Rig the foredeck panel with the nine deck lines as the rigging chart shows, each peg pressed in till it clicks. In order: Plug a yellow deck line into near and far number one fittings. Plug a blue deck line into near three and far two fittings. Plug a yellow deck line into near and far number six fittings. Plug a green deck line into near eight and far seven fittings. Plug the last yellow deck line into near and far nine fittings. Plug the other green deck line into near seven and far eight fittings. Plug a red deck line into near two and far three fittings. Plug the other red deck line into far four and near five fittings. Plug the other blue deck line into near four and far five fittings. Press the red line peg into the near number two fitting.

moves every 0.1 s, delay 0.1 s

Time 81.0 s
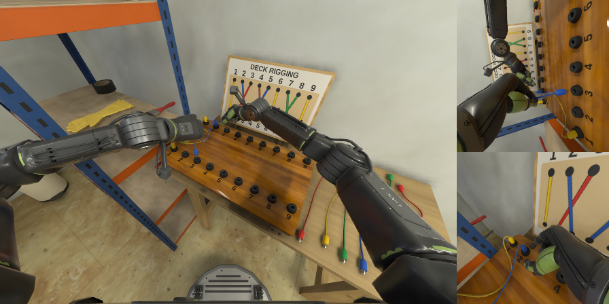C547 R497603401431571513520502598015t516526624i516569625m506543573r490541564l478539557e570576310 L467590357477568570405501467000t511454624i517448626m506454563r490457556l478458551e385561290 E500546

R505493452500497501500r500500501l500500502e534505487 L500503499
R500497453500496501500r500500501l500500502 L500503499
R495501455500496500500m500501500 L500503499
R492503456500497500500 L500502499
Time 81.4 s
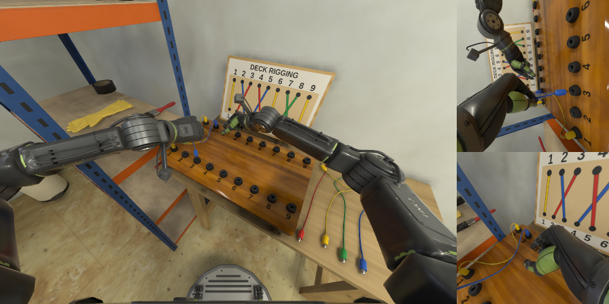C547 R498601381430571511516501599015t515526624i515569625m506543574r490540566l478539559e586579305 L467591357477568570405501468000t511454624i517448626m506454563r490457556l478458551e385562290 E500546

R489505456500497500500 L500502499
R488506457500496501500e508509492 L501502499
R487506462 L501502499
R485505468500497500500 L501502499
